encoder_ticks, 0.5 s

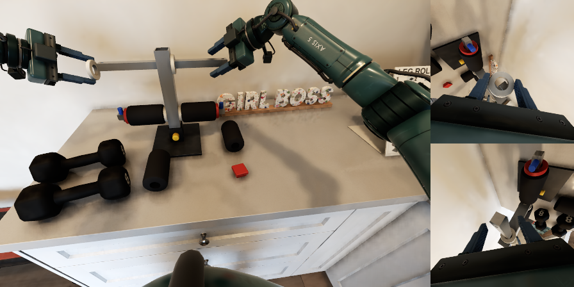R joints 90 27 -64 63 -82 61 107, 674 -73 290, 47 68 -56, -77 0 -64, 66. L joints 84 46 -55 60 -69 67 77, 668 283 282, 55 -68 -47, 65 -1 76, 53. Torso joints 420. Base. Head -7 40. Camera 114 -10 444, 76 -9 -64, -12 -99 0
3077,2354,1318,2769,1113,2740,3263,66,2998,2577,1427,2726,1259,2809,2919,53,420,0,0,2048,1970,2504

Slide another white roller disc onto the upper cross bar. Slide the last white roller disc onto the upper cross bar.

3019,2485,1344,2884,1149,2751,3235,66,3016,2559,1426,2690,1257,2823,2907,43,421,0,0,2048,1969,2503
